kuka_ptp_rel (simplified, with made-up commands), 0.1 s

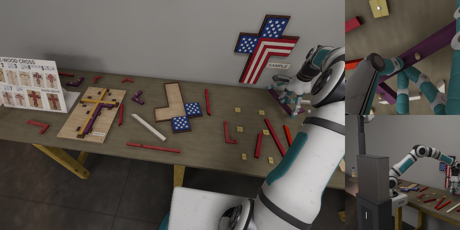R joints 24 41 74 0 64 40, 654 -268 87, 2 -1 -100, 43 -90 2, 8, tips 0 -11 145, 99 -32 140, 7 11 146, -7 11 146, -92 -30 143. Torso joints 527. Base. Camera 17 196 705, 60 9 -80, 15 -99 0

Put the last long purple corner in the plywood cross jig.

PTP_REL {A1 -1.25, A2 -4.80, A3 6.53, A4 -0.12, A5 -4.81, A6 -4.56}
GRIP(0.0)
